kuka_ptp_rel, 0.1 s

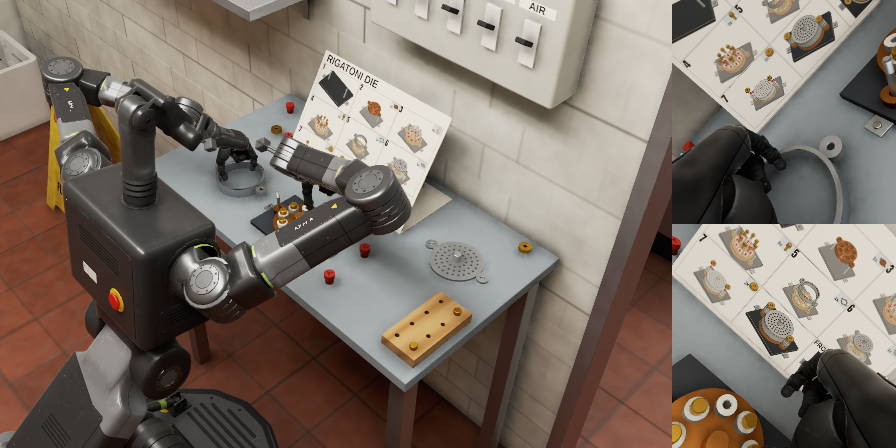R joints 127 26 -110 120 68 -69 92, 472 -31 95, 3 1 -100, 99 14 3, 35, tips 15 12 125, 15 80 126, 7 44 69, -10 41 62, -22 40 56. L joints 126 72 -119 135 61 -57 59, 432 234 46, 3 -1 -100, -97 25 -3, 40, tips 15 -9 125, 16 -84 126, 7 -44 74, -10 -40 66, -21 -39 59. Torso joints 185. Base. Camera -430 -1054 1245, 51 54 -67, 73 -68 0

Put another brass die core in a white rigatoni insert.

R: PTP_REL {A1 0.53, A2 2.31, A3 -0.07, A4 0.88, A5 0.37, A6 -0.18, A7 -1.26}
R: GRIP(36.6)
R: SET_ring({ring_x 0.0, ring_y 0.1, ring_z -1.1})
R: SET_little({little_x 0.2, little_y -0.5, little_z 1.4})
L: GRIP(39.9)
